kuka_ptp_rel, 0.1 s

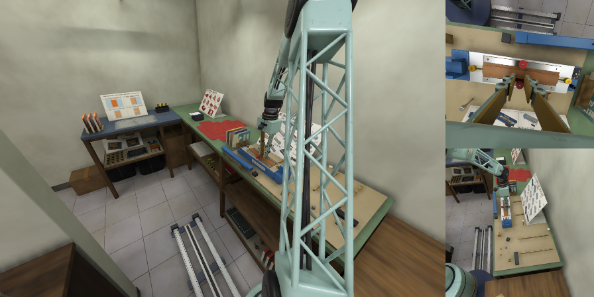R joints 41 33 101 0 45 50, 605 -502 108, 0 0 -100, 100 -1 0, 26. Torso joints 46. Base. Camera 56 162 648, 72 -45 -53, -53 -85 0

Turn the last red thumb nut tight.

PTP_REL {A1 0.11, A2 0.10, A3 -0.30, A4 -0.05, A5 0.17, A6 -0.08}
GRIP(25.2)
